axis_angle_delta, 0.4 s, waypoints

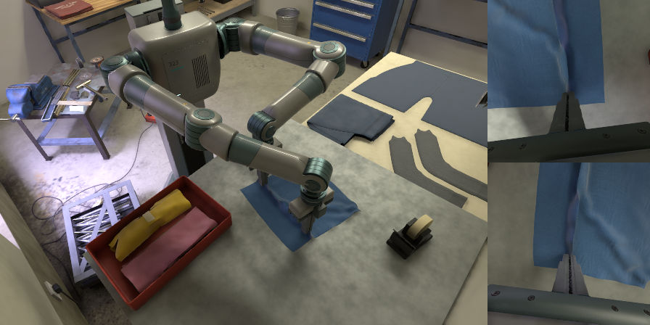R 791 21 23, 0 0 -100, 1 100 0, 2. L 558 24 24, 0 1 -100, -1 -100 -1, 3. Base. Camera 1130 -391 887, -58 35 -73, 56 83 -5

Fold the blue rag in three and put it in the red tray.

right position: 0.0 0.1 0.1; rotation: -0.65 -0.12 -0.75 0.9; gripper: 0.1
left position: 0.0 0.1 0.1; rotation: -0.82 -0.19 -0.54 0.7; gripper: 0.0
base: -0.1 0.0 0.0
